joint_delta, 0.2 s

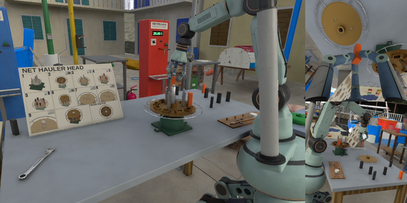R joints -3 -1 103 9 59 -137, 435 57 193, 13 15 -98, -71 70 2, 18, tips 0 -14 143, 17 6 145, -18 7 145. Torso joints 136. Base. Camera -240 896 403, 67 -67 -31, -70 -71 2

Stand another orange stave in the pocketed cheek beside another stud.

R429487500489523486485t500501500i489498496m510498496 B500500500
